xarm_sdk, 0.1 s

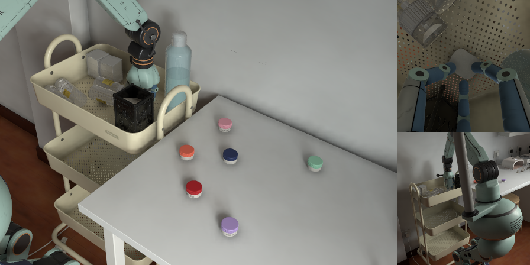R 490 -133 1, -1 0 -100, 43 -90 -1, 31, tips 0 -23 147, 20 11 147, -21 12 146. Base. Camera -433 -831 821, 69 37 -62, 52 -85 6
arm.set_servo_cartesian([490.0, -133.4, 0.6, -179.5, 0.3, 25.4])
arm.set_gripper_position(183)
arm.move_thumb(0.0, -22.9, 146.7)
arm.move_index(20.1, 11.4, 146.9)
arm.move_middle(-20.6, 12.0, 146.5)
base.move(0.0, 0.0, 0.0)

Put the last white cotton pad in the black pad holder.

arm.set_servo_cartesian([490.0, -133.4, -17.4, -179.6, 0.3, 25.4])
arm.move_thumb(0.0, -23.0, 146.8)
arm.move_index(20.3, 11.4, 147.0)
arm.move_middle(-20.4, 12.0, 146.5)
base.move(-0.1, 0.0, 0.0)
